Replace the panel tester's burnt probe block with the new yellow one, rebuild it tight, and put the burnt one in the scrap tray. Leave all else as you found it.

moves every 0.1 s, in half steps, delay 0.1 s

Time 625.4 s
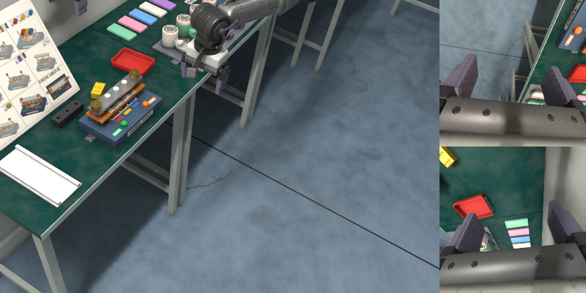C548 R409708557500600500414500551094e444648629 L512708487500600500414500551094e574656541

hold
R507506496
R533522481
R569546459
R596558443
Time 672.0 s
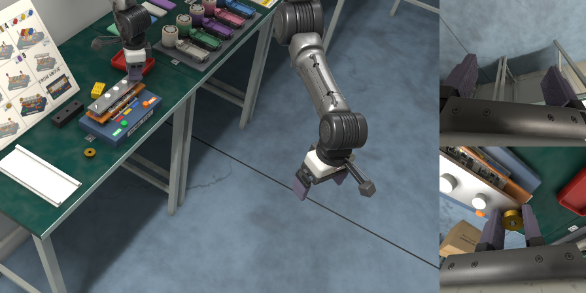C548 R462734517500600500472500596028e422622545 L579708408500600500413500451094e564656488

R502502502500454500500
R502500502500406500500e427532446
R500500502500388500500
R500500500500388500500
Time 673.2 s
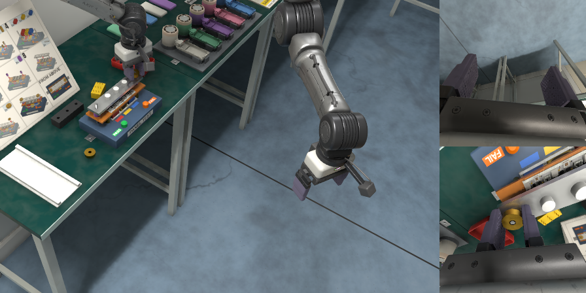C548 R462734517500600500434500425027e396642506 L579708408500600500413500451094e564657488

R502500502500390500500e508532423
R502500502500388500500
R503500503500388500500
R503500503500388500500
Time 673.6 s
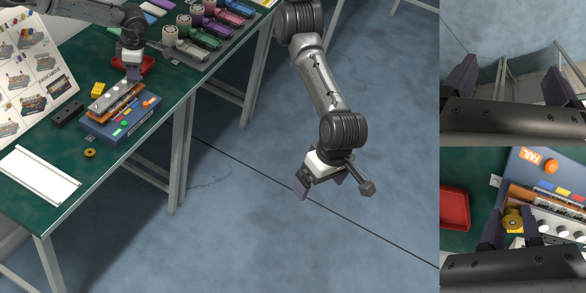C548 R462734517500600500512500401027e396648489 L579708408500600500413500451094e564656488

R503500503500388500500
R503500503500388500500e531526436
R503500505500388500500
R503500505500388500500
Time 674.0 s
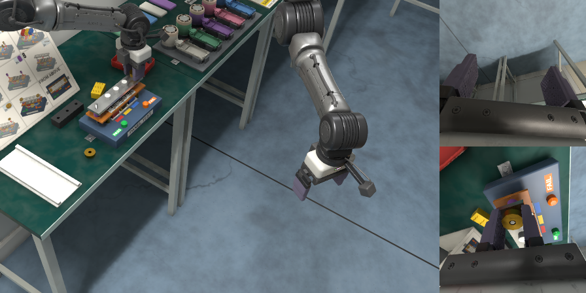C548 R462734517500600500582500443027e401654475 L579708408500600500413500451094e564656488

R503500505500388500500
R501500506500388500500
R501500506500388500500e554518446
R501500506500396500510
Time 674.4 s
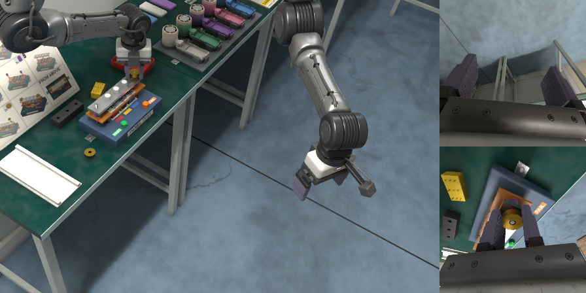C548 R462734517500600500599500513027e409658463 L579708408500600500413500451094e564656488

R501500506500436500509
R501500506500478500500
hold
hold
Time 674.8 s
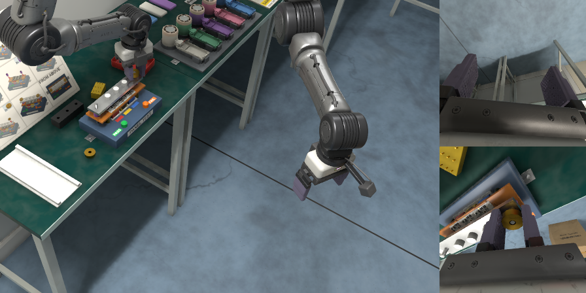C548 R462734517500600500581500559031e417660456 L579708408500600500413500451094e564656488

R502500502
R502500500500508500500
R502500500500548500500
R500500500500594500500
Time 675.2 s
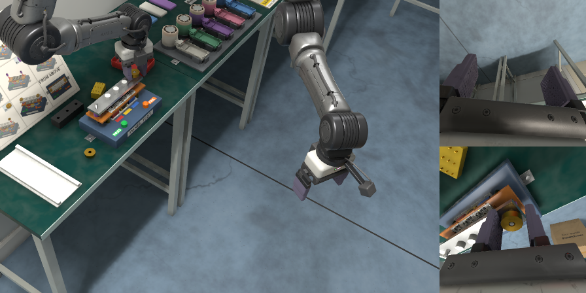C548 R463734518500600500585500553036e416660456 L579708408500600500413500451094e564656488

R498500500500614500500
R500500500500618500500
R502500500500618500500e459482556
R500500500500618500500
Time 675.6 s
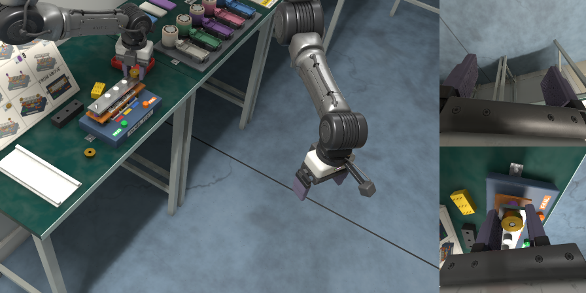C548 R463734518499600500596501472036e406656467 L579708408500600500413500451094e564656488

R500500500500616498500
R500500500500616500500
R500500500500618500500
R500500500498618500500e482474567
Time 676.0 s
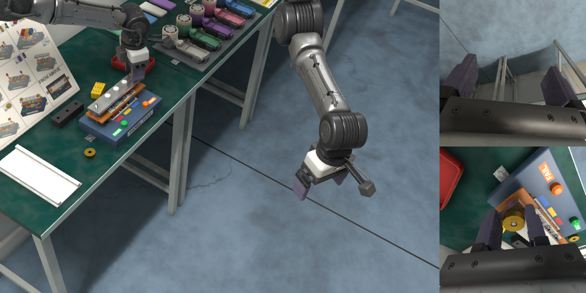C548 R463734518500600501540501408036e399652481 L579708408500600500413500451094e564656488

R500498500498618500500
R502500500500616500500
R500500500500616500500
R500500500500616500500
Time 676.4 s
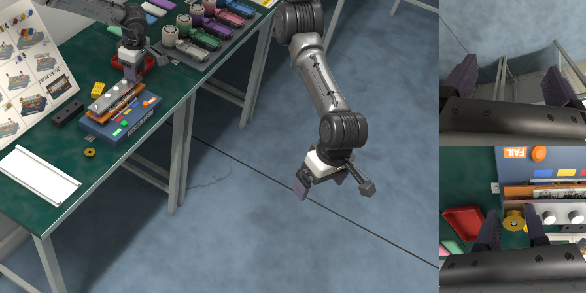C548 R463734517500600500454500411036e396646497 L579708408500600500413500451094e564656488

R500498500500618500500e509466578
R500500500498618500500
R500500500498616500500
R500500502500616500500e535460585
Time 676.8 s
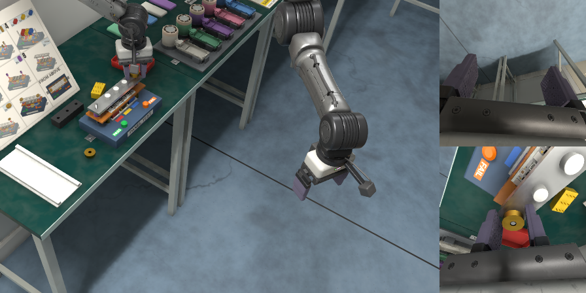C548 R463734517500600500402500479036e398638514 L579708408500600500413500451094e564656488

R500500500500618500500
R502500498498618500500e554458582
R500498502498616500500
R500498500500616500500
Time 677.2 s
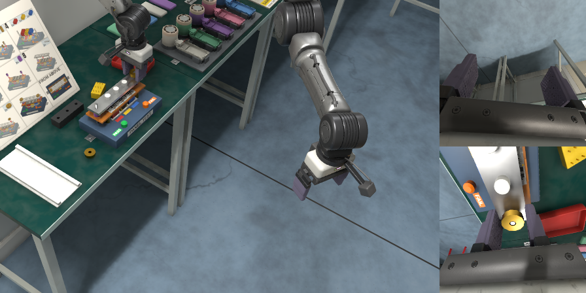C548 R462734517500600500422500562036e407629533 L579708408500600500413500451094e564656488

R500500500500616500500e581462562
R500500500498618500500e566474543
R500500500498616500500e547482527
R500500500500608500480e523490513
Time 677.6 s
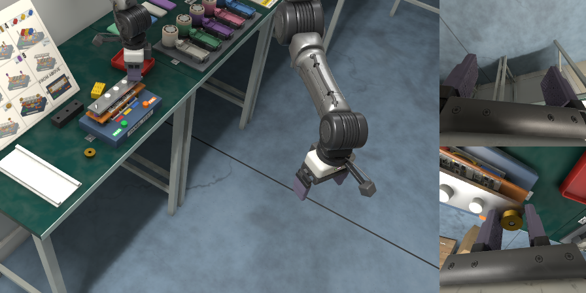C548 R462734518500600500499500600036e423622546 L579708408500600500413500451094e564656488

R500500500500568500500e507498503
R500500500500524500500
hold
hold
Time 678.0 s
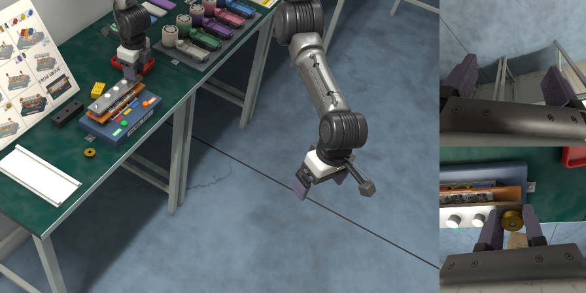C548 R462734517500600500539500592029e426621547 L579708408500600500413500451094e564656488

hold
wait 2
R502500502500452500500
R504500501500404500500e422530453
R504500501500384500500
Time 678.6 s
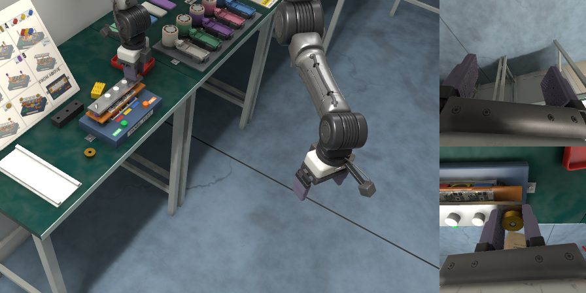C548 R462734517500600500527500596028e423622546 L579708408500600500413500451094e564656488

R504500501500382498500e419540425
R504500501500384498500
R500500502500384500500e437542417
R500500502500384500500
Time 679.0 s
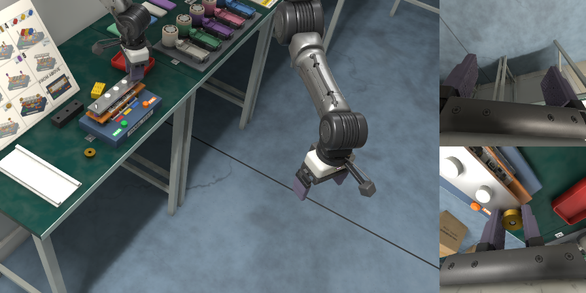C548 R463734517500600500444500583027e406630531 L579708408500600500413500451094e564656488

R500500502500384500500
R500500502500384500500e471540412
R502500502500386500500
R502500502500386500500
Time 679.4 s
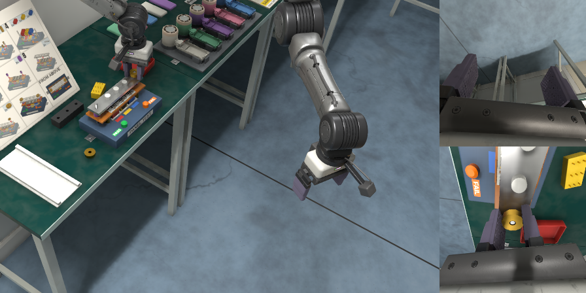C548 R462734517500600500400500509027e397639513 L579708408500600500413500451094e564656488

R502500502500384500500e496534417
R502500502500384500500
R502500502500386500500
R502500502500386500500e513530428
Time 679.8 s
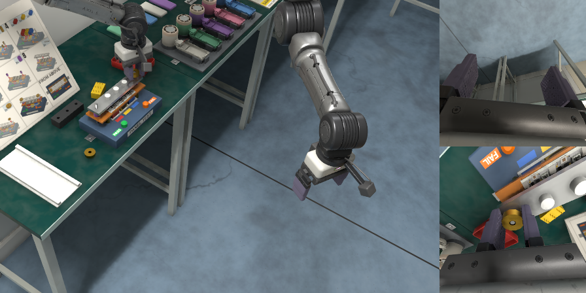C548 R462734517500600500429500430027e396646495 L579708408500600500413500451094e564656488

R503500503500384500500
R503500503500384500500
R503500503500384500500e530526432
R503500503500386500500
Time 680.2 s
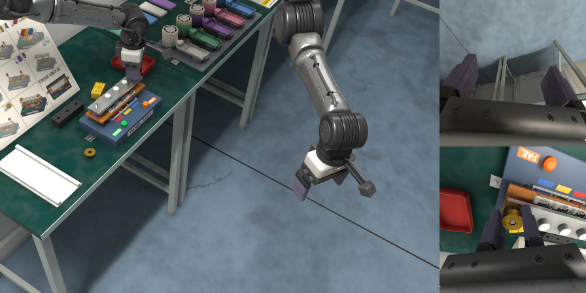C548 R462734517500600500507500400027e399652480 L579708408500600500413500451094e564656488

R503500503500386500500
R503500503500384500500
R503500505500384500500e549520442
R503500505500384500500
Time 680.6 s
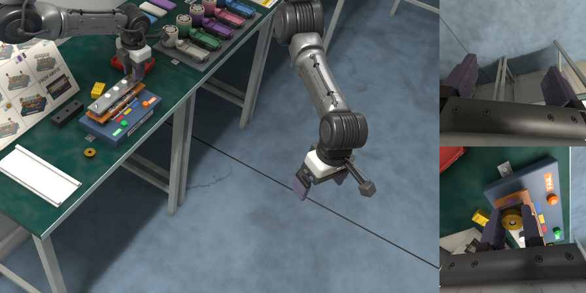C548 R462734517500600500581500441027e406656466 L579708408500600500413500451094e564656488

R503500505500384500500
R501500506500384500500
R501500506500392500510e564512454
R501500506500432500509
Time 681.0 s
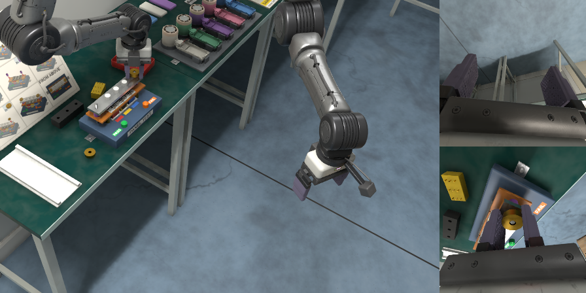C548 R462734517500600500597500524027e418660454 L579708408500600500413500451094e564656488

hold
R501500504
R502500500500510500500
R502500500500550500500
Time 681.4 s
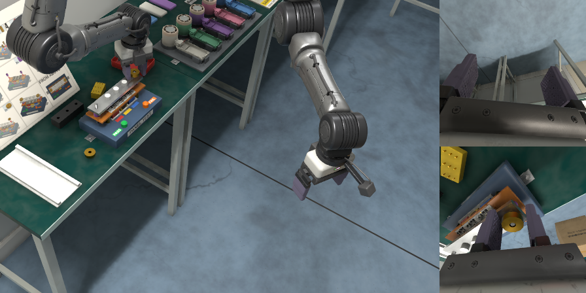C548 R462734518500600500586500552036e424661451 L579708408500600500413500451094e564656488

R500498502500592500500
R500498502500614500500
R502500500500618498500e443486551
R500500498500616498500
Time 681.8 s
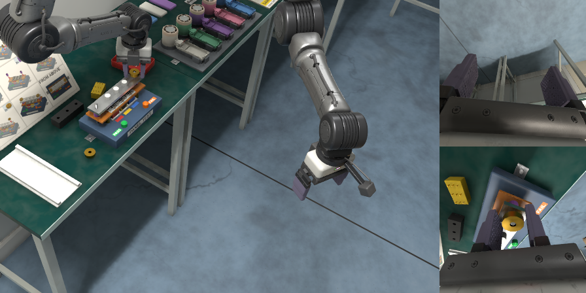C548 R462733518499600500600501496036e414659459 L579708408500600500413500451094e564656488

R500500498500618500500
R500500500500618500500
R500500500500616500500e464480561
R500500500500616500500
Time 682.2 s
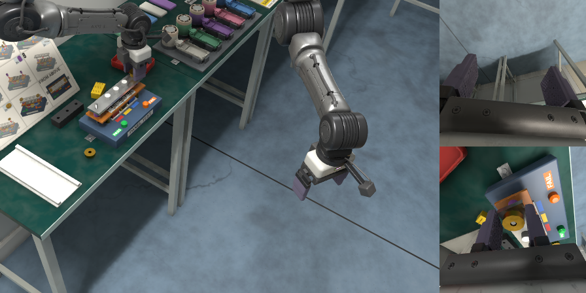C548 R463734518500600500560500420036e404655471 L579708408500600500413500451094e564656488

R502500500500616500500
R500500502500618500500e477476566
R500500500498618500500
R500500498498618500500
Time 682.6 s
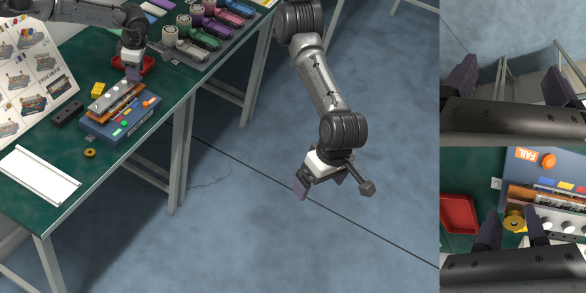C548 R463734518500600501477501403036e397650485 L579708408500600500413500451094e564656488

R500500502500618498500e492470575
R500500502500616498500
R502500500500616500500
R500498500500616500500e511466581
